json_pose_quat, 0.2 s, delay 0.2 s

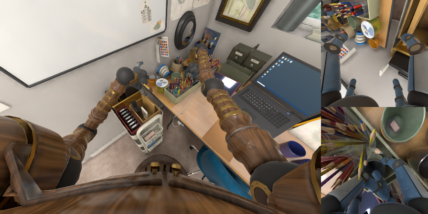R 904 -224 97, -5 5 -100, 71 -70 -7, 0, tips 0 34 119, 42 0 187, 0 4 169, -43 -1 187. L 671 171 285, 70 -8 -71, -71 -15 -69, 195, tips 0 110 179, 110 0 179, 0 -110 179, -110 0 179. Camera 107 6 825, 53 4 -85, 8 -100 0
{"right": {"position": [0.904, -0.224, 0.097], "rotation": [0.031, -0.923, -0.384, 0.014], "gripper": 0.000, "thumb": [0.000, 0.034, 0.119], "index": [0.042, 0.000, 0.187], "middle": [0.000, 0.004, 0.169], "ring": [-0.043, -0.001, 0.187]}, "left": {"position": [0.671, 0.171, 0.285], "rotation": [0.219, -0.691, 0.614, -0.312], "gripper": 0.195, "thumb": [0.000, 0.110, 0.179], "index": [0.110, 0.000, 0.179], "middle": [0.000, -0.110, 0.179], "ring": [-0.110, 0.000, 0.179]}}

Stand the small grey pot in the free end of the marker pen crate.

{"right": {"position": [0.904, -0.223, 0.096], "thumb": [0.000, 0.035, 0.121], "index": [0.048, 0.000, 0.186], "middle": [0.000, -0.005, 0.163], "ring": [-0.049, 0.001, 0.186]}}
